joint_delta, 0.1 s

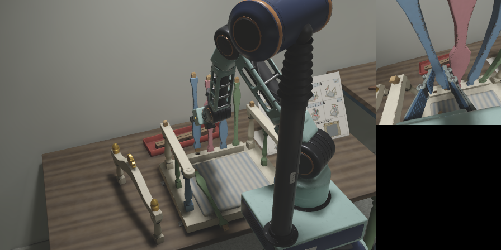R joints -33 36 -17 127 17 -34 5, 614 115 224, 81 0 -58, 0 -100 0, 25. Torso joints 396. Base. Camera -757 575 1169, 79 -24 -56, -32 -95 -5

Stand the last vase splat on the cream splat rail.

R503511504499498488504476
